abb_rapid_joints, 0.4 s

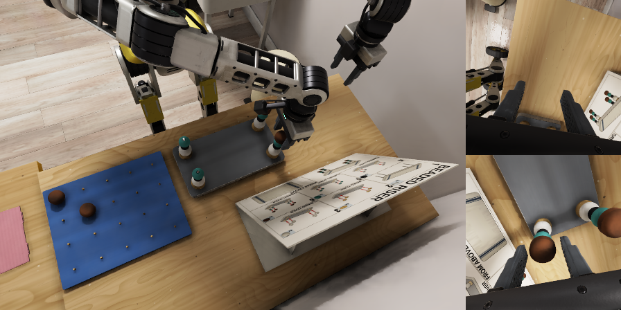R joints 103 -22 -117 46 -59 77 161, 466 144 119, 0 0 -100, -99 17 0, 49. L joints 86 78 -76 112 -87 100 126, 377 370 175, 0 0 -100, 100 4 0, 53. Torso joints 431. Base. Camera 682 -173 740, -32 26 -91, 42 90 11
T_ROB_R: MoveAbsJ [102.6,-21.9,-117.3,46.0,-58.6,76.5,161.0], vmax, fine, tool0;
T_ROB_R: g_MoveTo 49.1;
T_ROB_L: MoveAbsJ [85.8,78.4,-75.8,111.7,-87.0,99.7,125.8], vmax, fine, tool0;
T_ROB_L: g_MoveTo 52.5;
Set_torso [431.0];
Set_base [0.0,0.0,0.0];

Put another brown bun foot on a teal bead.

T_ROB_R: MoveAbsJ [107.4,-11.2,-113.4,60.8,-61.4,76.5,138.1], vmax, fine, tool0;
